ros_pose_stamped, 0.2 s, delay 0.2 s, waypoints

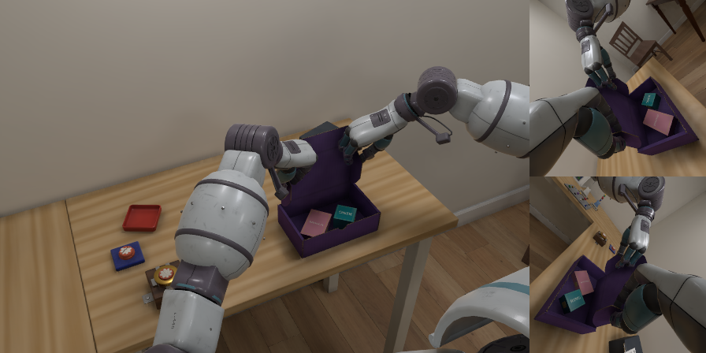R 775 -90 969, 38 2 -92, 22 97 11, 1, tips 22 42 153, 24 74 155, 9 54 93. L 775 90 962, 38 -2 -92, -21 97 -11, 3, tips 21 -40 154, 24 -73 155, 9 -54 93. Base. Camera -22 488 1716, 71 -30 -64, -41 -91 -3
right_pose: {position: {x: 0.7746, y: -0.0902, z: 0.9693}, orientation: {x: 0.117, y: 0.974, z: 0.032, w: 0.192}}
right_gripper: {position: 0.0009}
right_thumb: {thumb_x: 0.0215, thumb_y: 0.0424, thumb_z: 0.1534}
right_index: {index_x: 0.0241, index_y: 0.0735, index_z: 0.1550}
right_middle: {middle_x: 0.0087, middle_y: 0.0540, middle_z: 0.0929}
left_pose: {position: {x: 0.7752, y: 0.0901, z: 0.9619}, orientation: {x: -0.114, y: 0.974, z: -0.031, w: 0.193}}
left_gripper: {position: 0.0029}
left_thumb: {thumb_x: 0.0210, thumb_y: -0.0402, thumb_z: 0.1536}
left_index: {index_x: 0.0240, index_y: -0.0731, index_z: 0.1551}
left_middle: {middle_x: 0.0087, middle_y: -0.0540, middle_z: 0.0930}
base: {forward: 0.0000, left: 0.0000, turn_left: 0.000}

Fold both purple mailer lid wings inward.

right_pose: {position: {x: 0.7701, y: -0.0903, z: 0.9693}, orientation: {x: 0.125, y: 0.970, z: 0.032, w: 0.205}}
right_gripper: {position: 0.0000}
right_thumb: {thumb_x: 0.0215, thumb_y: 0.0435, thumb_z: 0.1534}
right_index: {index_x: 0.0251, index_y: 0.0685, index_z: 0.1550}
right_middle: {middle_x: 0.0086, middle_y: 0.0545, middle_z: 0.0925}
left_pose: {position: {x: 0.7717, y: 0.0872, z: 0.9619}, orientation: {x: -0.121, y: 0.971, z: -0.027, w: 0.202}}
left_gripper: {position: 0.0000}
left_thumb: {thumb_x: 0.0209, thumb_y: -0.0422, thumb_z: 0.1530}
left_index: {index_x: 0.0239, index_y: -0.0669, index_z: 0.1552}
left_middle: {middle_x: 0.0087, middle_y: -0.0539, middle_z: 0.0932}
base: {forward: 0.0004, left: -0.0004, turn_left: 0.000}
